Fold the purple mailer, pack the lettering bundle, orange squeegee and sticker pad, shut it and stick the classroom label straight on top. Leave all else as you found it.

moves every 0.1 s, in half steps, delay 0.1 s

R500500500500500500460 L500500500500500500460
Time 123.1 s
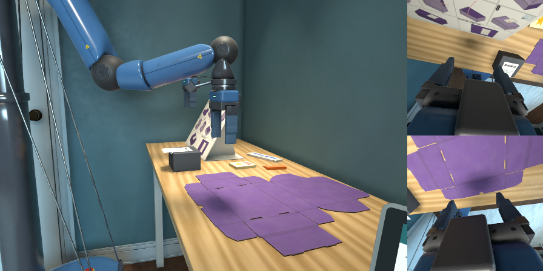C509 R512533436500600500531500405094e434488446 L482519576500600500531500405094e406484562

R491502515500500500460 L486508499500500500460
R478508536502500499460 L464522494500500497460
R461514563504500499500 L434542489500500497460
R446518589506500498460 L409560487500500497460
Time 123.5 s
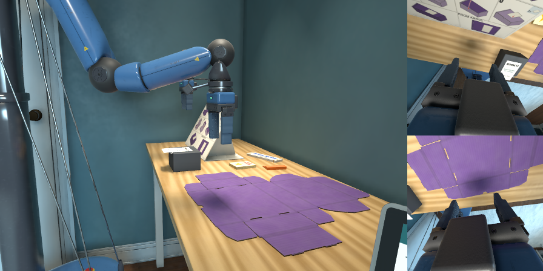C509 R509535441500600501531501405076e431489447 L476523575501600500531500405066e402486561

R436522605506500498460 L394570484501500494460
R432526610507500499460 L389572482501500494460
R434526612507500499460 L389572482499500496470
R434528612509500498500 L395570483499500496500
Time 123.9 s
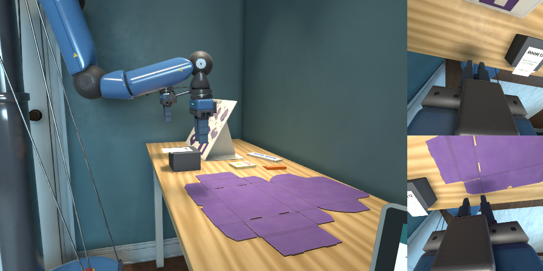C509 R495540465502600505531504405019e418494453 L453538571505600500531499405008e377495556

R434528612509500498500 L412560484500500497500
R434526612507500499500 L436544488500500497500
R437526609507500499500 L461526493
R438526608509500498500
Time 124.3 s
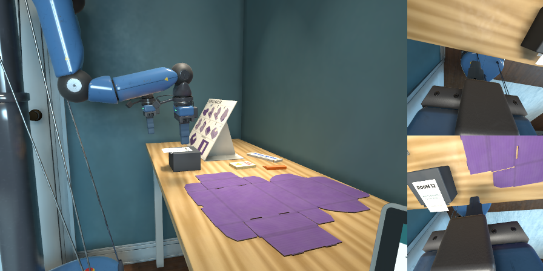C509 R482545486503600509531508405000e406496455 L437549568507600500531498405000e355497552

R448522592
R464516566504500499500
R479510538
R491504515503500500500
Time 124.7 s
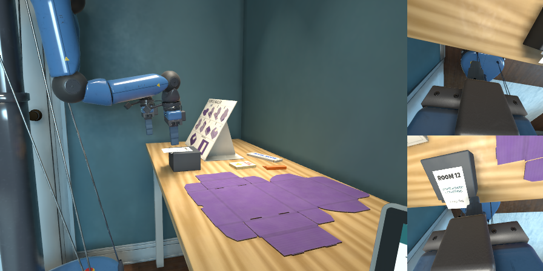C509 R471550507504599513531511406000e401497455 L435551568507600500531498405000e353497551

hold
hold
hold
B501495500
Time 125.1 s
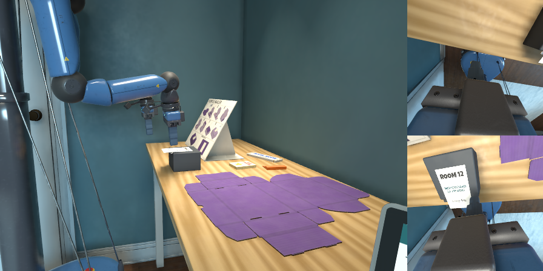C509 R470551508504599514531512406000e401497455 L435550568507600500531498405000e353497552

B503486501
B505477502
B506469502
B507461502
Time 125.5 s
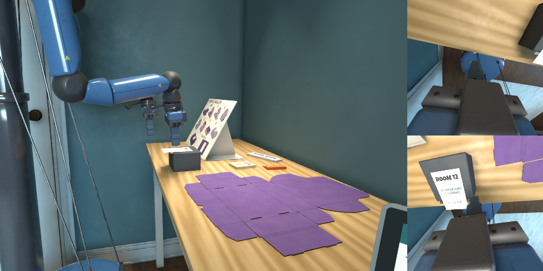C509 R473550503505599514532512406000e404497451 L438551563507600500532497405000e355497547

B509453503
B511447503
B512443503
B512440504
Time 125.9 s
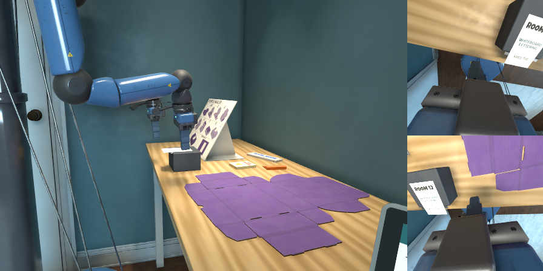C509 R484550484504599514532512406000e414497433 L448550544507600500532498405000e365497529

B512437504
B513435504
B513434504
B513435504
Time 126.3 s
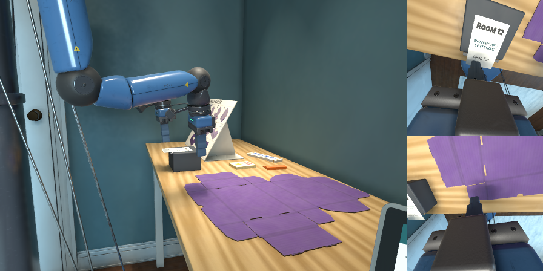C509 R499550460504599514534512407000e429497409 L462551520507600500534498406000e379497504

B512438504
B512441504
B511445503
B510451503
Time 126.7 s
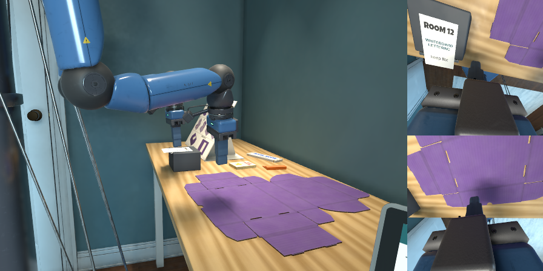C509 R513551437504599515535512407000e444497385 L476550496507600501535498406000e392497480

B508458503
B507464502
B506472501
B504481501
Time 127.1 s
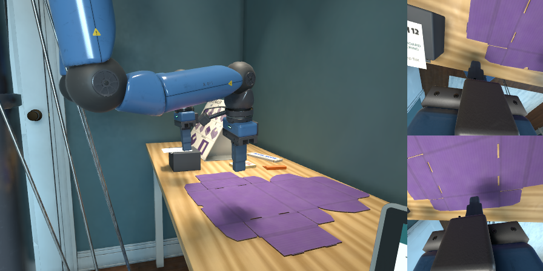C509 R523551422504599515535512407000e455497369 L485550481507600501535498406000e403497463

B502490501
hold
hold
hold
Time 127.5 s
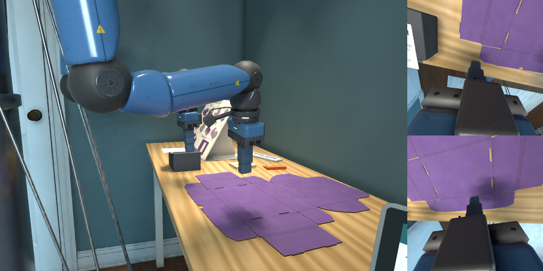C509 R525551419503599515536512407000e458497364 L487550478507600501536498407000e405497458

hold
hold
hold
hold
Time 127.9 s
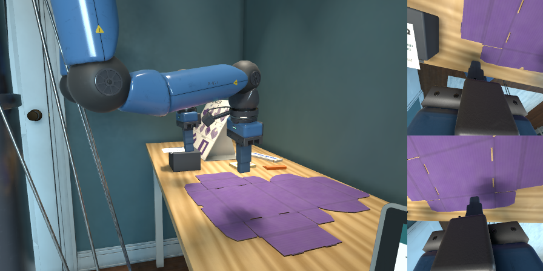C509 R525551420504599514536512407000e458497364 L487551479507600500536498407000e405497458

hold
hold
hold
R500508500e500508500 L500508500e500508500
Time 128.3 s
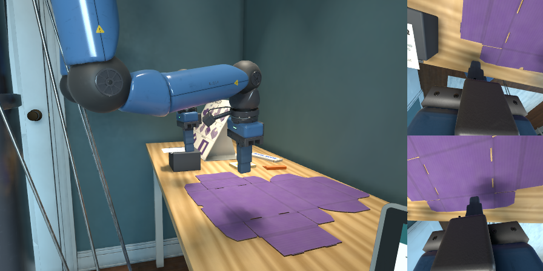C509 R525551420504599514536512407000e458497364 L487551478507600500536498407000e405497458

R502522499e500522500 L502522499e500522500
R502538499e500536500 L502536499e500536500
R500548500e500542500 L500546500e500542500
R498550501e499542498 L498552501e499542498
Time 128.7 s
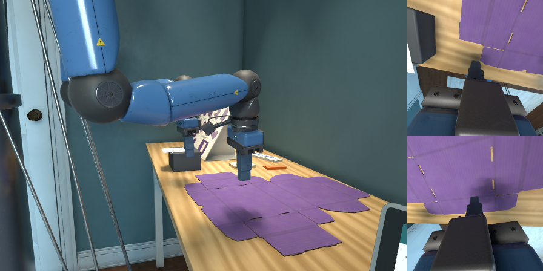C509 R525557419504599514536512407000e458501364 L487557478507600501536498407000e405501458

R498542501e500540500 L498544501e500540500
R500538500e500540500 L500540500e500540500
R500538500e500540500 L500538500e500540500
R500536500e500540500 L499534498e500540500
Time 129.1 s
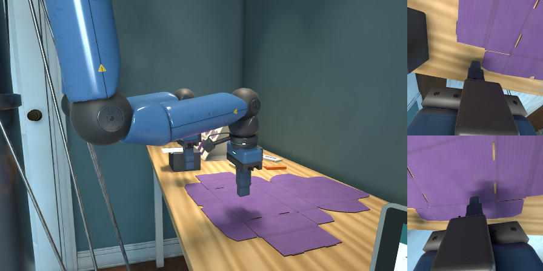C509 R525567420504599514536512407000e458510364 L487567478507600501536498407000e405510458

R500526500e500540500 L500526500e500540500
L500512500
hold
R500500500
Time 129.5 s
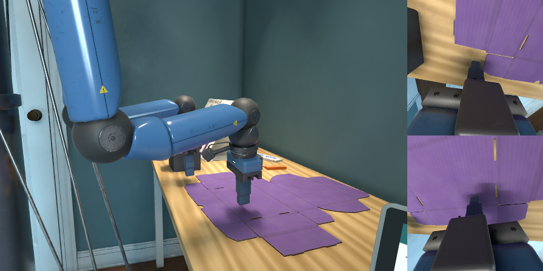C509 R525571420504599514536512407000e458518364 L487571478507600501536498407000e405518458

hold
hold
R499516496 L500506497
R499532493500502500500 L501514494
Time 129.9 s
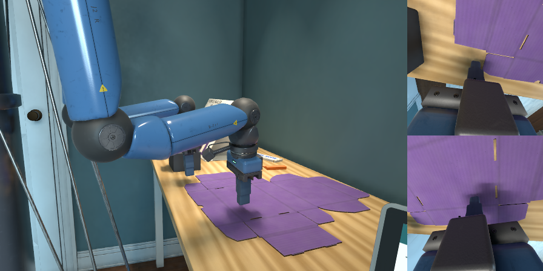C509 R525572420504599514536512407000e458517364 L487572478507600501536498407000e405517458

R499532496 L502526493
R499524498 L502532493
R500516500 L504522489
L507508484
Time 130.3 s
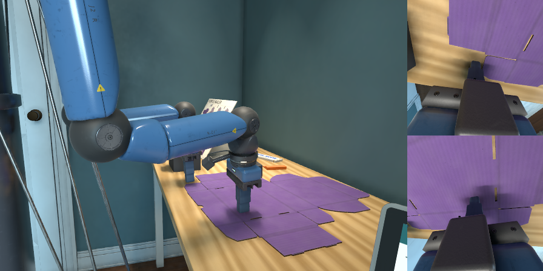C509 R525576419504599515535512407000e458517364 L487577477507600501536498407000e405517458

L510502484
L510502487
L506500492497500500500
L506496495495500497500
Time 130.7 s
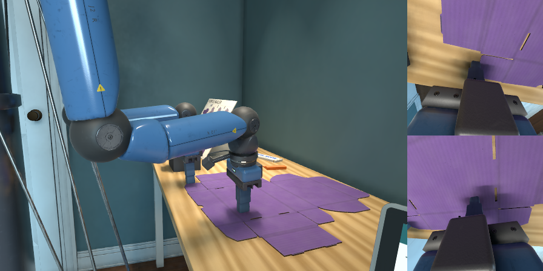C509 R525576419504599514535512407000e458517364 L488577474507600501536499407000e406517459

L506490495491500495500
L506484495488502495500
L506482492485502494500
L506482492481500492500
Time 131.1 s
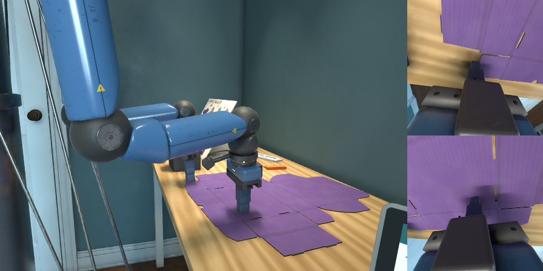C509 R525576419504599514535512407000e458517364 L488575474509600496535493407000e405517458

L508480488477500491500
L510478484474500490500
L514472473478500492500
L518468462482500494500
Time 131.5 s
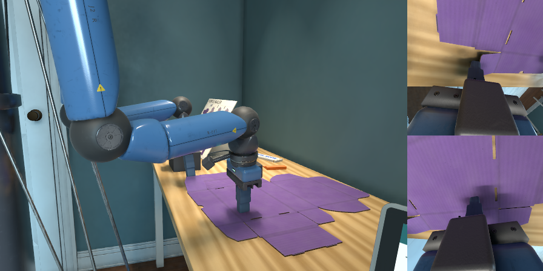C509 R525576419504599514535512407000e458517364 L488570472516597479534475409000e405517457

L525472446486500496500
L529478437490500498500
L527488439497500500500
L523502443504500502500
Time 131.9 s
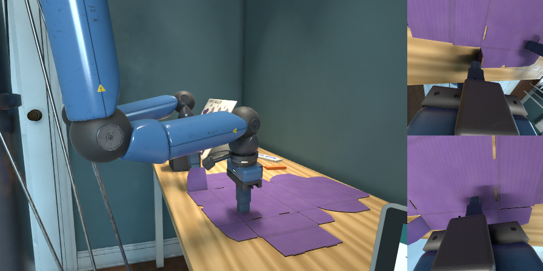C509 R525576419504599514535512407000e458517364 L493564460518594472533467412000e406518458

L522514448508500504500
L522524454511500504500
L518532462517500504500
L513536471519500508500
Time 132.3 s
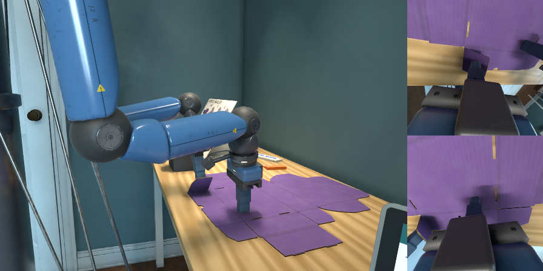C509 R525576419504599514535512407000e458517364 L497568449515597479534475409000e409518460

L509536482519500508500
L509530492519500508500
L526512507513500503500
R500510500 L550492516
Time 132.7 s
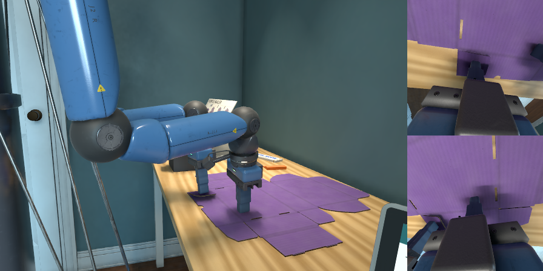C509 R525576419504599514535512407000e458517364 L500575446510599494535491407000e414518460

R499490498 L567482522502500496500
R500470490 L576480520505500496500
R500466453496500498500 L573486504510498497500
R497478414493500498500 L565494491514498499500
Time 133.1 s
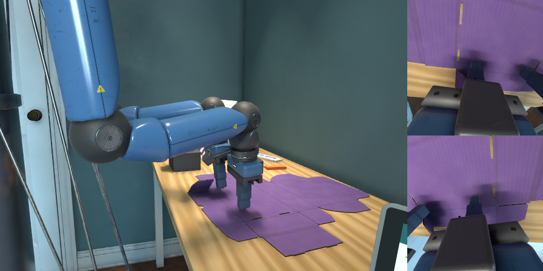C509 R525572417504599514535512407000e457518363 L515571450512599497535493407000e426517459

R496492397493500498500 L545504486512500498500
R496498394492500499500 L528512490507500499500
R496498394490500498500 L512512495
R498500400490500498500
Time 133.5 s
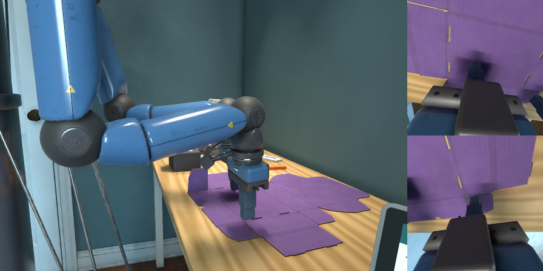C509 R524570394505600508535506406000e449518358 L524573447513599505536500407000e437515457

R499512426
R500520456494500499500
R499516480
hold
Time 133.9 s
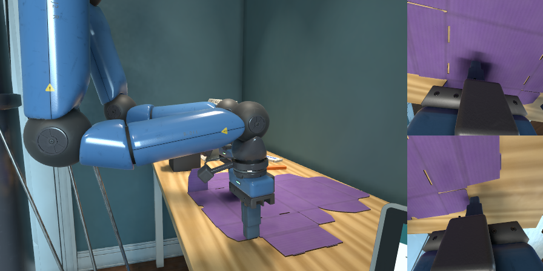C509 R524573380506600504535502406000e443517357 L524573448513599505536500407000e437514456

hold
hold
R502500499 L502502499500500500540
R505502496 L503506497500500500540
L502508499500500500540
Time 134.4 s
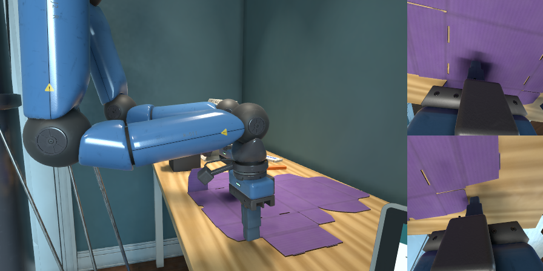C509 R524573380506600504535501406000e443517357 L524573448513599505536500407000e437514456

L500508500500500500540
L500506500500500500540
R497504500 L500508500500500500540
R498516501 L500514500500500500530
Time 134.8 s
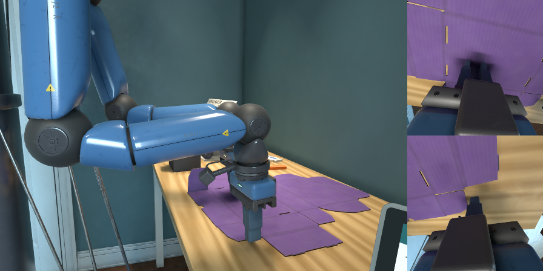C509 R524574380506600504535501406000e444517357 L524575447513599505536500407030e438514456

R498526504 L500518500
R496518511 L499520498
R494506518 L498524501500500500500
R495504519
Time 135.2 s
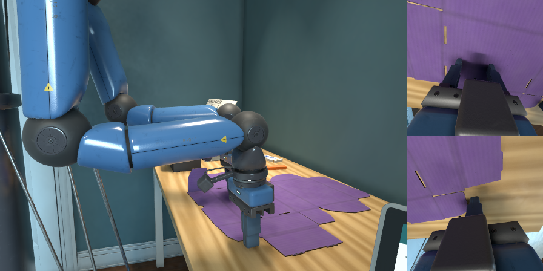C509 R524577380506600503535501406000e443517357 L524576447513599505536500407060e438514456

R499502514
R500500510504498502500
R501496507507498502500
R501492507511500504500
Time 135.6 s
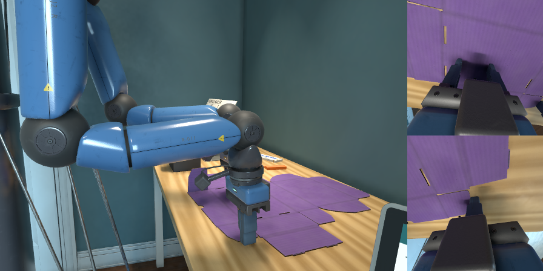C509 R523577382506600504535501406000e443517357 L524576447513599505536500407060e438514456

R502488509512500505500
R500484510515500506500
R500480510519500508500
R499480514523500509500
